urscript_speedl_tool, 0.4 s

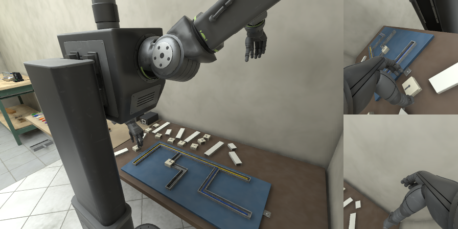R 312 102 737, 0 100 0, 60 0 80, 81, tips 13 -10 103, 18 89 104, 3 90 105, -11 90 102, -24 88 86. L -230 547 832, 0 100 0, -69 0 73, 57, tips 13 -4 104, 20 -74 105, 5 -74 105, -8 -34 55, -18 -33 50. Base. Camera 580, -2 42 91, 100 5 0

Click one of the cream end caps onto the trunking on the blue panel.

speedl(in_tool([0.000, 0.001, 0.000, 0.00, 0.00, 0.00]), a=5) # right
rq_move(0) # right
set_thumb([0.000, 0.000, 0.000]) # right
set_index([0.000, 0.000, 0.000]) # right
set_middle([0.000, 0.000, 0.000]) # right
set_ring([0.000, 0.000, 0.000]) # right
set_little([0.000, 0.000, 0.000]) # right
speedl(in_tool([0.001, 0.003, 0.002, 0.00, 0.00, -0.02]), a=5) # left
rq_move(74) # left
set_thumb([0.000, 0.000, 0.000]) # left
set_index([0.000, 0.000, 0.000]) # left
set_middle([0.000, 0.000, 0.000]) # left
set_ring([0.000, 0.000, 0.000]) # left
set_little([0.000, 0.000, 0.000]) # left
set_base([0.000, 0.000, 0.000])
